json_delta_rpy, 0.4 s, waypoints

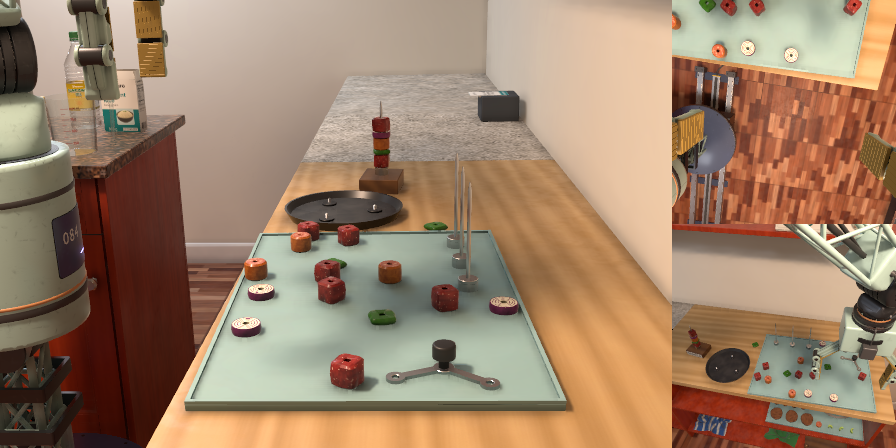R 453 -515 1192, 0 0 -100, 0 -100 0, 176. Base. Camera 745 -1412 1308, -7 95 -30, 100 6 -3

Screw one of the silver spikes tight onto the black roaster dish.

{"arm": {"position": {"x": 59.9, "y": 50.7, "z": -34.4}, "grip": 0.72}, "base": {"forward": -0.3, "left": 0.0, "turn_left": 0.0}}
